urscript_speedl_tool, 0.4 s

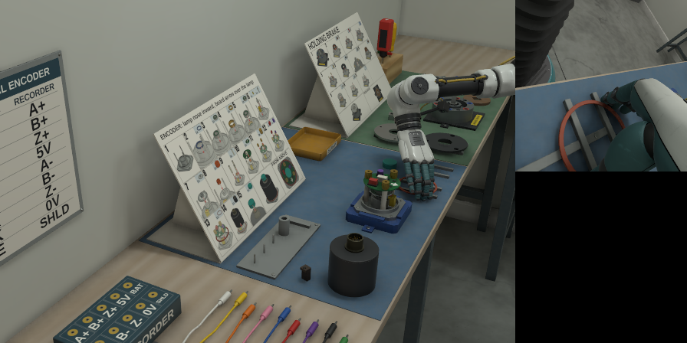R 405 784 1438, 0 100 0, 20 0 -98, 96, tips 15 -13 123, 21 104 125, 4 106 125, -13 107 122, -28 104 102. Base. Camera 797, 0 46 89, 100 0 0

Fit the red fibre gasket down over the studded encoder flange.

speedl(in_tool([0.000, 0.000, 0.000, 0.00, 0.00, 0.00]), a=5)
rq_move(35)
set_thumb([-0.001, 0.011, 0.002])
set_index([0.000, -0.014, 0.002])
set_middle([0.000, -0.013, 0.000])
set_ring([0.000, -0.010, 0.000])
set_little([0.000, -0.007, 0.005])
set_base([0.000, 0.000, 0.000])
